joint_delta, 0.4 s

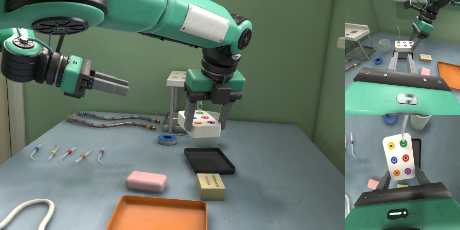R joints 100 31 -111 57 -58 69 -56, 789 -254 110, 10 33 -94, 96 -27 1, 67. L joints 106 4 -117 105 16 -68 -74, 645 -142 177, 90 -35 -26, -40 -90 -16, 26. Torso joints 527. Camera 300 -861 322, 54 81 -24, 84 -54 5

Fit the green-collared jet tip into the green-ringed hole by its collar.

R461450484420485483547490 L500500500500500499500500
